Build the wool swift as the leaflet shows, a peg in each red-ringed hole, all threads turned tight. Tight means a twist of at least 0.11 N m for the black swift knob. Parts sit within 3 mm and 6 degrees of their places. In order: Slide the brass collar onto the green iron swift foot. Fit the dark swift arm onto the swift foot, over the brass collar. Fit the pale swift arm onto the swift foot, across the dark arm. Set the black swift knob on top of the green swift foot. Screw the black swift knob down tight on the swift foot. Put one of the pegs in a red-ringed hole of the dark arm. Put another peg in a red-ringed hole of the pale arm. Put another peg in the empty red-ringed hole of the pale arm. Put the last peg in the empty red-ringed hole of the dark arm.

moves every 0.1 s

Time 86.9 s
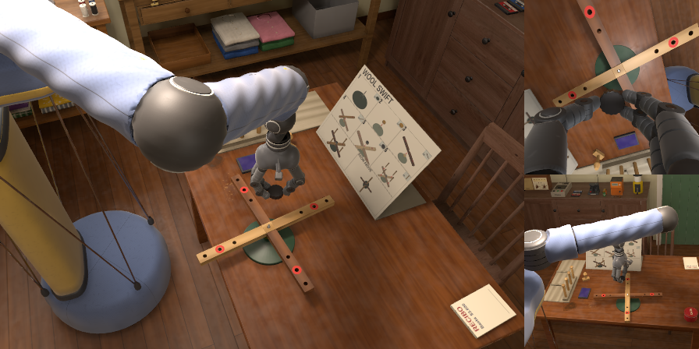C550 R511738436501600499400501501032t500471676i515526678m485525678e473596355

R486532465500482500500
R488535473500486499500
R492530484500491499500e490522491
R495522492e494518495
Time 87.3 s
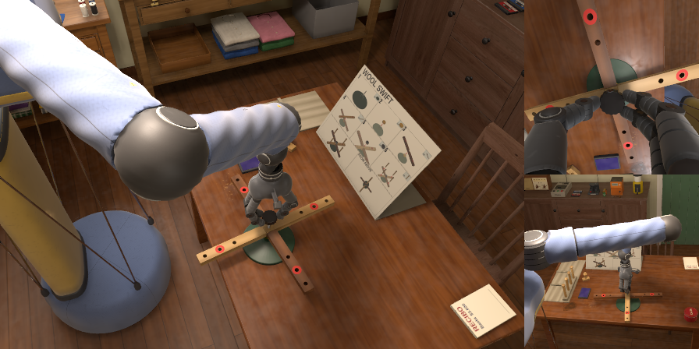C550 R507752426501600500401501483032t500471676i515526678m485525678e468602348

R497513497500499500500e498511499
R499505501e501505502
R499502501e500503500
Re499502499
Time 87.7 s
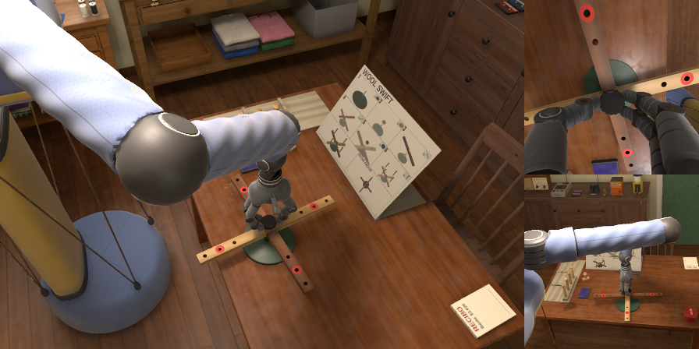C550 R507755425501600500401501483032t500471676i515526678m485525678e467605348

hold
hold
hold
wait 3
R499498502
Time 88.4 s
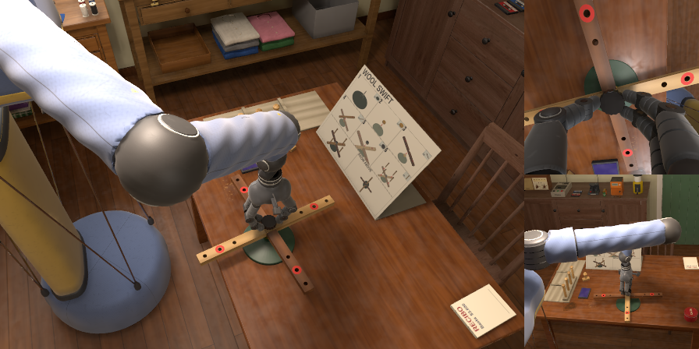C550 R507755425501600500401501483032t500471676i515526678m485525678e467605348

hold
hold
hold
R499500501500499500500
R499502502
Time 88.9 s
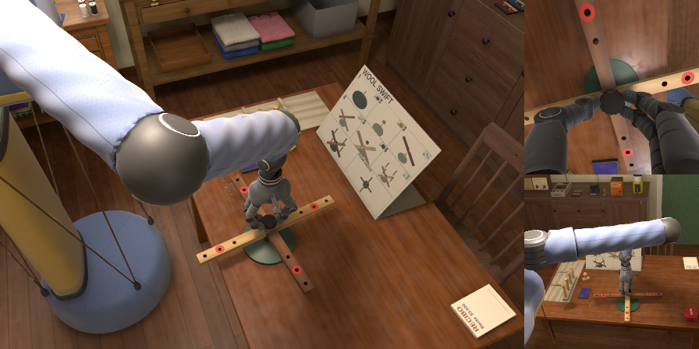C550 R507756426501600500402501483032t500471676i515526678m485525678e468605349

R500503503
R500503503
R499503503
R498504502
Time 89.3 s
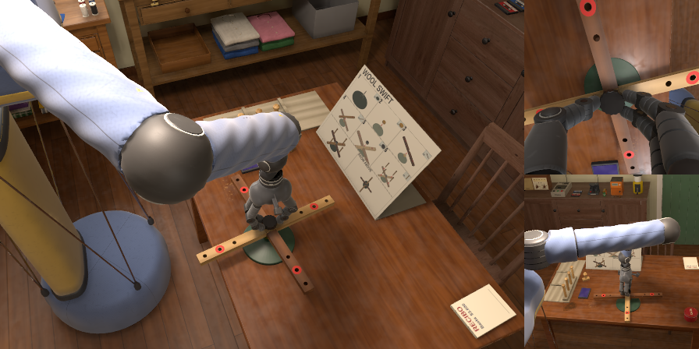C550 R508758427501600500402501482032t500471676i515526678m485525678e469606350

R498504501
R499503500
R499501500
hold
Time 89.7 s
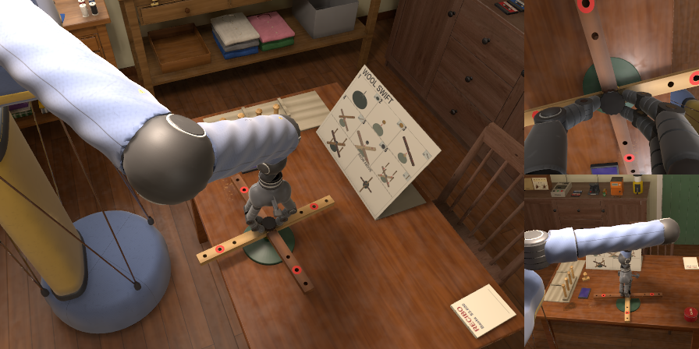C550 R508759427501600500402501482032t500471676i515526678m485525678e469607350

hold
R499499501499503500500
R499500501499515500500
R500500501500528500500
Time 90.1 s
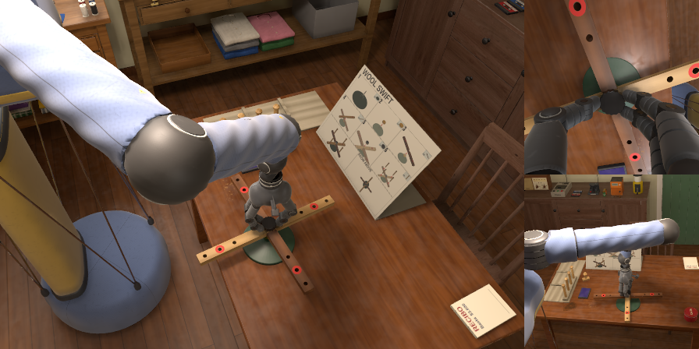C550 R508760427500600499400500496032t500471676i515526678m485525678e469608351

R499499500500534499500
R499499500500534499500
R499500500500534499500
R499500500501535500500
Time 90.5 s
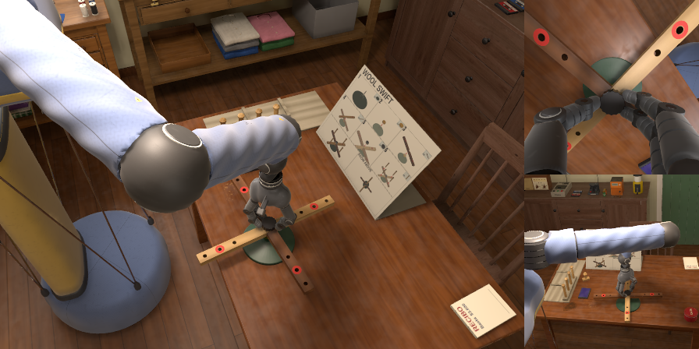C550 R508760427501600499410501545032t500471676i515526678m485525678e468611349

R499499500500535500500
R498499500500534500500
R498499500500534499500
R498499500500534499500
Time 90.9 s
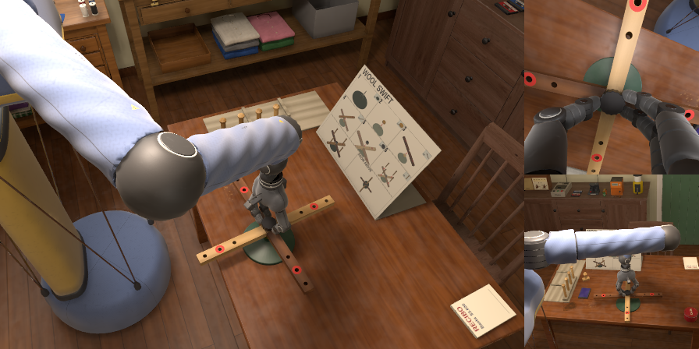C550 R508759426500600499443501582032t500471676i515526678m485525678e466613348

R498500500500534499500
R498500500500534500500
R498499501500534500500
R498500501500534500500
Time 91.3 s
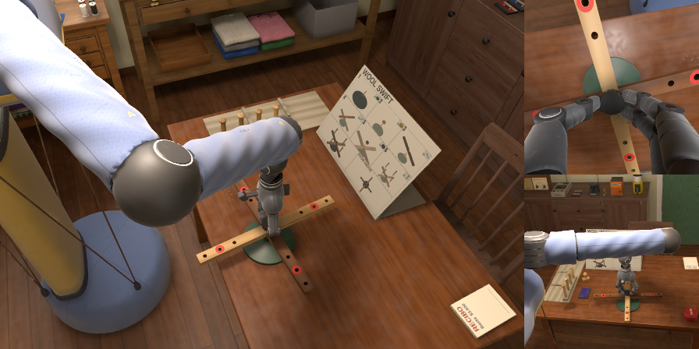C550 R508759426500600499489501599032t500471676i515526678m485525678e464616347

R497500501500534499500
R497500500500534499500
R497500500500534500500
R497499501500534500500
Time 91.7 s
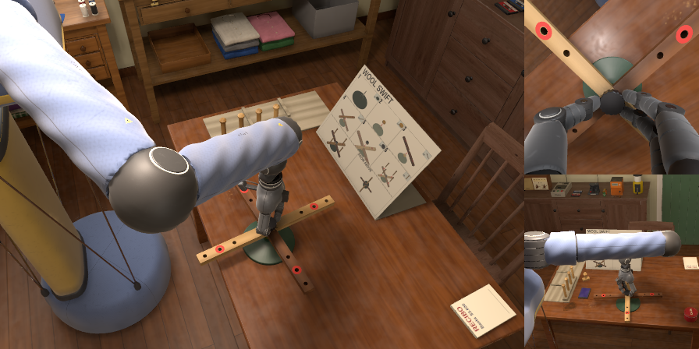C550 R508759426501600499538501593032t500471676i515526678m485525678e463618346

R497500501500534500500
R497500501500534500500
R497500501500534500500
R497500501500534500500
